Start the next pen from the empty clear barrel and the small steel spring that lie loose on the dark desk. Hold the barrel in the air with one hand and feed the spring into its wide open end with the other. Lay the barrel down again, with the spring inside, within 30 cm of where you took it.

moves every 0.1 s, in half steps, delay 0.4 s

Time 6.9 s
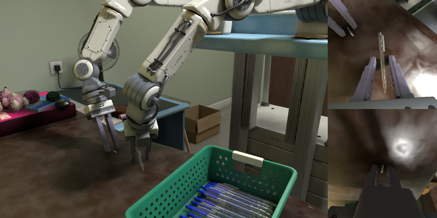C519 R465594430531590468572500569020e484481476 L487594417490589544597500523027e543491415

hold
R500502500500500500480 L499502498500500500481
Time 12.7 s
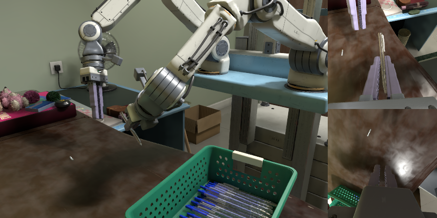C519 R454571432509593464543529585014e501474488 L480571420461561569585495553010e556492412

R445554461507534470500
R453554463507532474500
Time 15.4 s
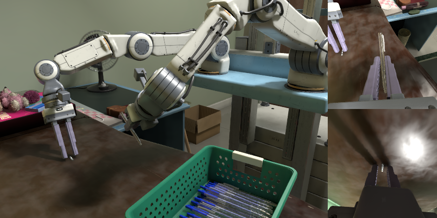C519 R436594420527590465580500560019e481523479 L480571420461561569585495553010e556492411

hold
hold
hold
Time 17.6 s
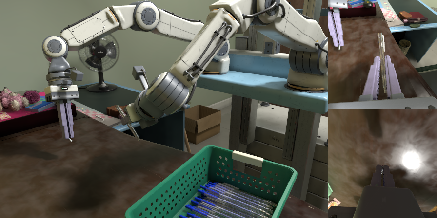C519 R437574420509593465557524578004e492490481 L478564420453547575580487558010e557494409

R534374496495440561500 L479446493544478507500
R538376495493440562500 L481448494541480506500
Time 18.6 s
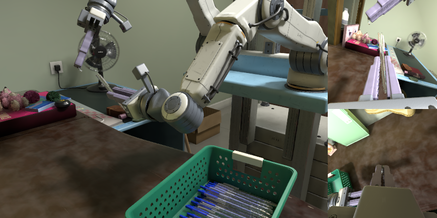C519 R452525419469578445455539581004e527454499 L470544418430500572565459563010e557496407

hold
hold
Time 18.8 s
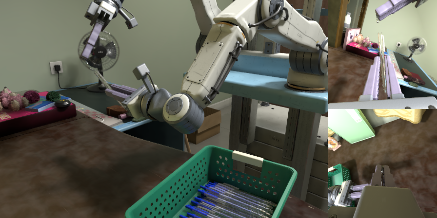C519 R456523418468576443449537578004e529453501 L469543418429497571565457563010e557496407

R500502500
hold
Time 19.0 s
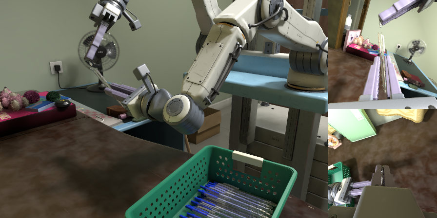C519 R457524418468576443449537578004e530453501 L469542418429496570564456563010e557496407

hold
hold
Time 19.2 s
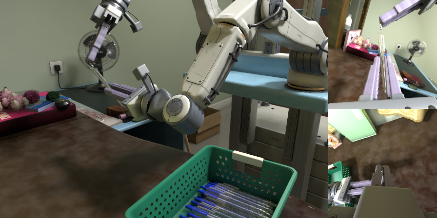C519 R458525418468575443449537577004e530453501 L469542418429496570564456563010e557496407

hold
hold
L500504500
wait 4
R500506500
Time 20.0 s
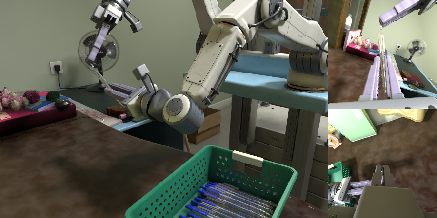C519 R458525418468575443449537578004e530453501 L469542418429496570564456563010e557496407

R499510498
R501514497
R503514496
R504510498
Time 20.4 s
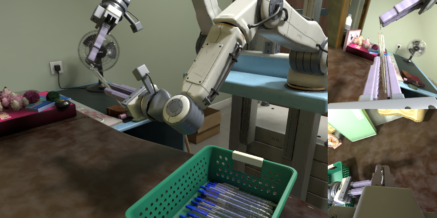C519 R458525418468575443449537578004e530453501 L469543418429496570564456563010e557496407

R504508500
hold
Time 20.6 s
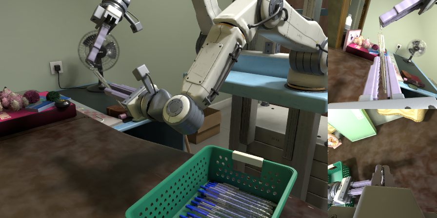C519 R458525418468575443449537578004e530453501 L469543418429496570564456563010e557496407

R504506500
R503506501
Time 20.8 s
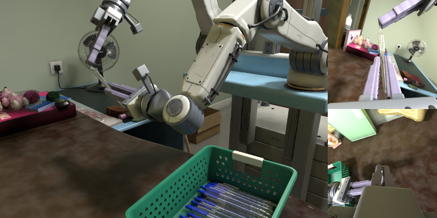C519 R458526418468575443449537578004e530453500 L469543418429496570564456563010e557496407

R503508501
R503508501
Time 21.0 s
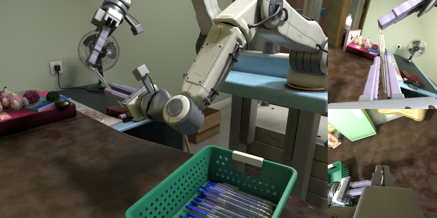C519 R458527418468575443449537578004e530453500 L469543418429496570564456563010e557496407

R504508500
R504510500
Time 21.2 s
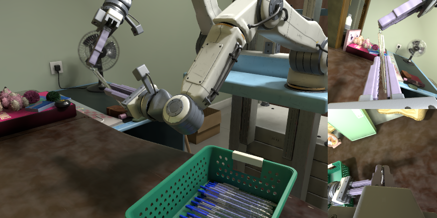C519 R458527418468575443449537577004e530453500 L469543418429496570564456563010e557496407

R506510499
hold
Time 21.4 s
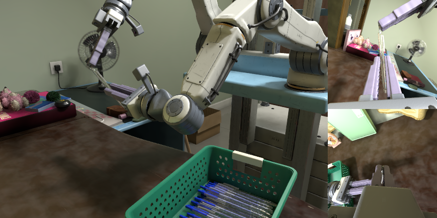C519 R459527418468575443449537577004e530453500 L469543418429496570564456563010e557496407

hold
hold
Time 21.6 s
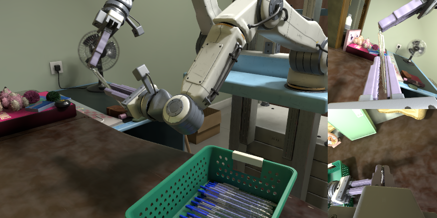C519 R459528418468575443449537578004e530453500 L469543418429496570564456563010e557496407

R501504502
hold
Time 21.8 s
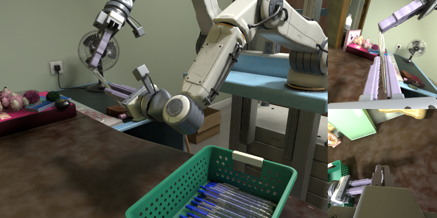C519 R459529418468575443449537578004e530453500 L469543418429496570564456563010e557496407

R501504502
R503506501
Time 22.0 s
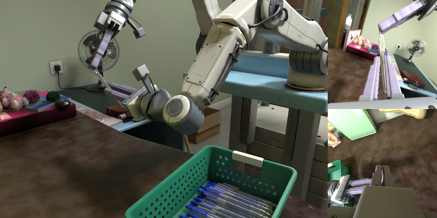C519 R460529418468575443449537577004e530453500 L469543418429497570564456563010e557496407

hold
R503506501500500500512
L500500500
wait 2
R496492504500500500505 L503506501497502499500
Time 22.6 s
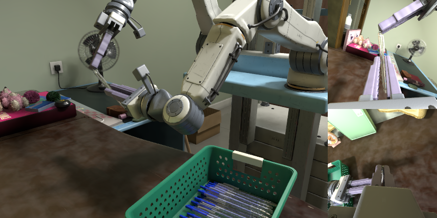C519 R460529418467575443449537578004e530453500 L469543418429497570564456563010e557496407

R493482513500500500510 L505512502493504499500
R500468536 L510522502486508498500
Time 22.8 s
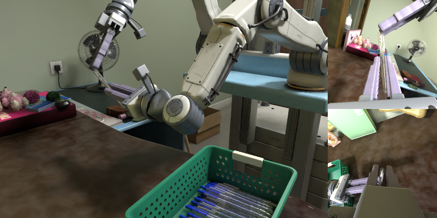C519 R460530418468575443449537577016e530453500 L469542418429496570564456563010e557496407

R513462561500500500505 L514532502479514497500
R529462584 L520540504469518496500
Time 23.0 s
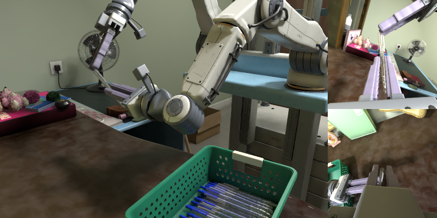C519 R460529418468575443449537577021e530453500 L469543418429496570564456563010e557496407

R539468595500500500504 L522548504463522494500
R542478589 L524554504461524493500
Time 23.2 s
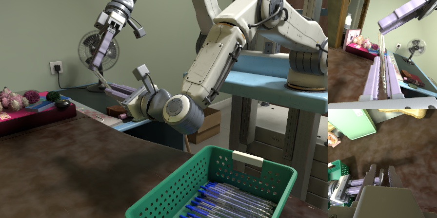C519 R460528418467575443449537578026e530453500 L469543418429498571564457563010e557496407

R540486576502500499505 L524556504459526494500
R530492555 L525558501459526494500
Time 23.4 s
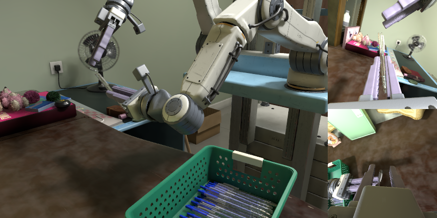C519 R460525422467575443449537577031e533451503 L470545418432502573566459563010e557497406

R521496537 L523556502459524494500
R510500520 L522556500459524494500
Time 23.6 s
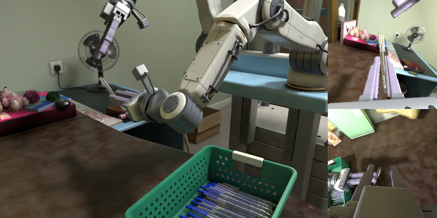C519 R463522430467575443449537577035e538449509 L472548419436510576569464563010e557497406

R504502509 L522556500459524494500
L521556498459526494500
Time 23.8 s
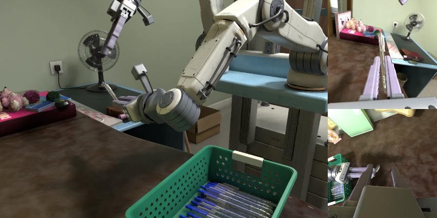C519 R467520438467575443449537577040e545448515 L475554419443522579574472561010e557498406

L523556497459526494500
L521556496458526492500
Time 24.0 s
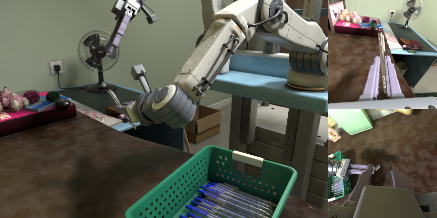C519 R468520441467575443449537578040e546447516 L477559419449532580578477559010e556498406

L521556496459524494500
L519556497457524495500
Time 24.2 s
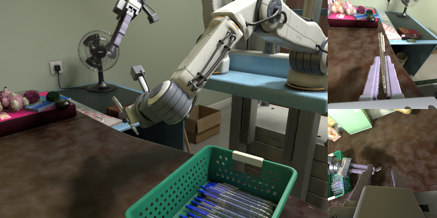C519 R469520441468576443449537578040e547447516 L478562419454540579580481556010e556498407

L519558497459524494500
L518558496458526492500
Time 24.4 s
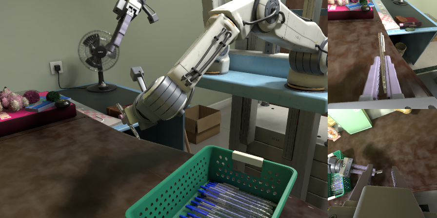C519 R469520442468576443449537578040e547447517 L480567419462552576585487551010e555498408

L517558494458526492500
L514556493459526494500
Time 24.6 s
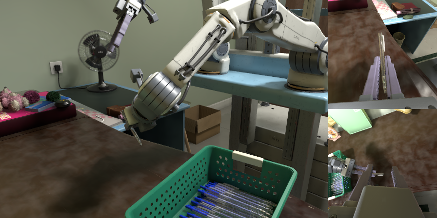C519 R469520442468576443449537578040e547447516 L482572418468562572588491546010e554497410

L513556494459524494500
L510556493466520495500
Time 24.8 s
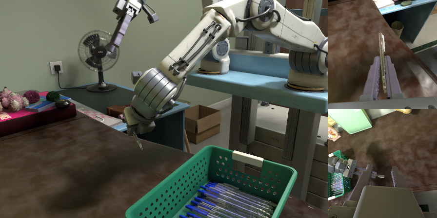C519 R469520441468576443449537578040e546447516 L483575418473568568590494542010e553497411

L508558494473516496500
L507550496
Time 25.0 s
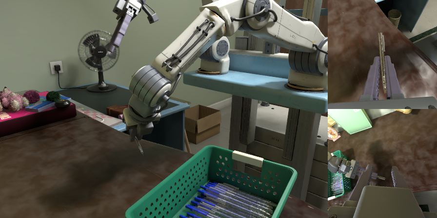C519 R469520441468576443449537578040e546447516 L484580418479576561593496536010e552497413

L504540498
L502526499
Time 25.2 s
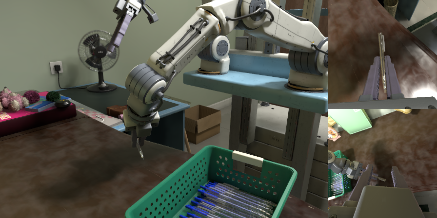C519 R469520441468576443449537578040e546447516 L486585417486585551596499528010e550496417

L500516500498500501500
hold
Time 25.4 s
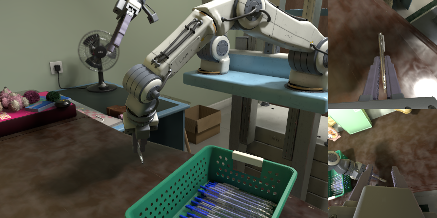C519 R469520441468576443449537578040e546447516 L486590417489588546597500524010e549498418

hold
hold
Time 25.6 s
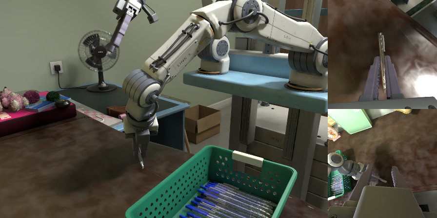C519 R469520441468576443449537578040e546447516 L487593417490589544597500523010e548499418

L500504500500500500516
hold
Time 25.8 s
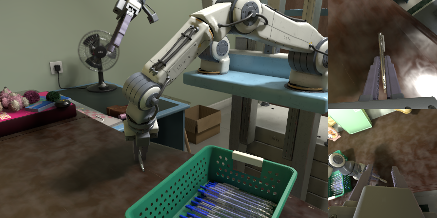C519 R469520441468576443449537578040e546447516 L487594417490589544597500523010e548499418

hold
hold
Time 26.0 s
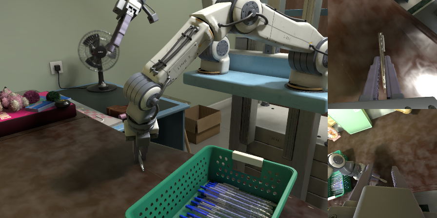C519 R469520441468576443449537578040e546447516 L487594417489589544597500523010e548499418

L500500500
L500490500
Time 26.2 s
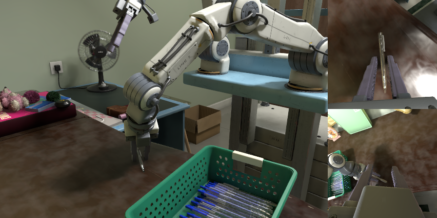C519 R469520441468576443449537578040e546447516 L487594417489589544597500523026e548499418

L502474499500500500506
L505444497
L512418492500500500507
L518408487
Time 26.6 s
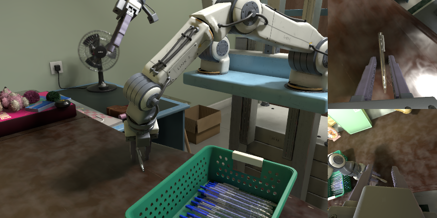C519 R469520441468576443449537578040e546447516 L487594417489589544597500523026e548499418

L522412482500500500506
L522434482
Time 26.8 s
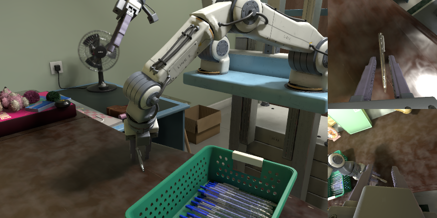C519 R469520441468576443449537578040e546447516 L487592417490589544597500523032e549497418

L519456484
L511478490
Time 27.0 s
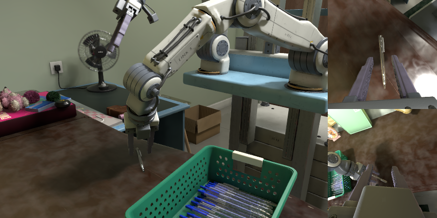C519 R469520441468576443449537578040e546447516 L487587416489589544597500523039e550494418

hold
L502498499
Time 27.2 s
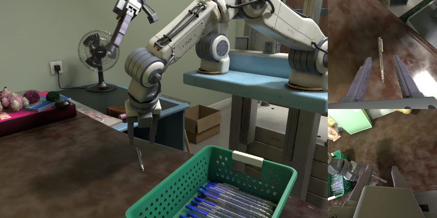C519 R469520441468576443449537578040e546447516 L489577414489589544597501523045e554488419

hold
hold
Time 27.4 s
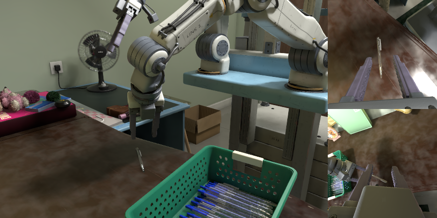C519 R469520441468576443449537578040e546447516 L491574413489589544597500523045e555486418

hold
hold
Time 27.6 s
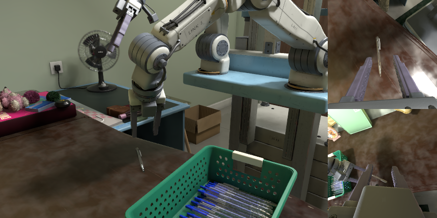C519 R469520441468576443449537578040e546447516 L491573413489589544597500523045e556486418

hold
hold
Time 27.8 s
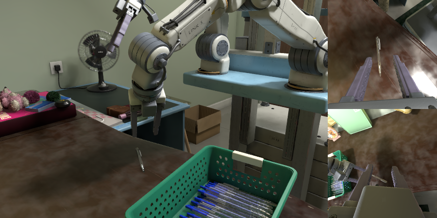C519 R469520441468576443449537578040e546447516 L491573413489589544597500523045e556486418

hold
hold
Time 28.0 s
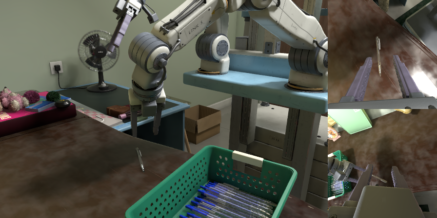C519 R469520441468576443449537578040e546447516 L491573413489589544597500523045e556486418

hold
hold
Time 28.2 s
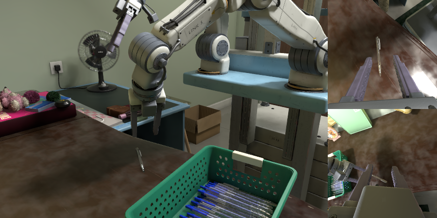C519 R469520441468576443449537578040e546447516 L491573413489589544597500523045e556486418

hold
hold
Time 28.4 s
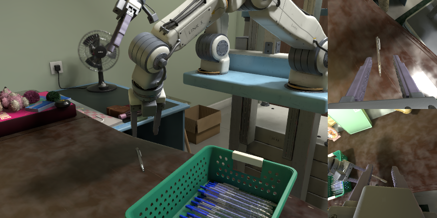C519 R469520441468576443449537578040e546447516 L491573413489589544597500523045e556486418

done
